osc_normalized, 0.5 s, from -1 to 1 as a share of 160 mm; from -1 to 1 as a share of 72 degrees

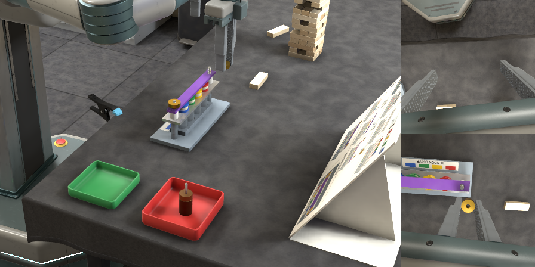R 602 -119 122, 0 0 -100, 17 99 0, 27. L 455 147 151, 0 0 -100, 0 100 0, 128. Camera 1017 -1491 843, -27 79 -54, 94 34 2

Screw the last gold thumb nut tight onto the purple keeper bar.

[-0.160, -0.056, 0.023, 0.000, 0.002, 0.449, 0.99, -0.001, -0.002, 0.001, 0.000, 0.000, 0.000, -1.00]
